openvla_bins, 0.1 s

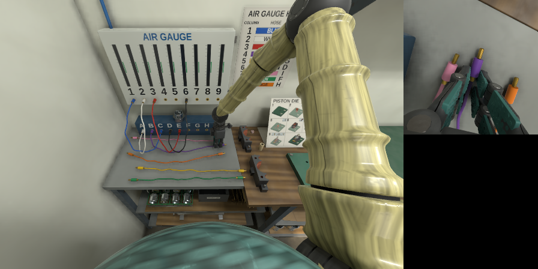R 102 60 916, 3 71 70, 13 69 -71, 14. Base. Camera 1563, 0 -72 -70

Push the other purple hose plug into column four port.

126 122 118 127 126 125 0 128 128 128
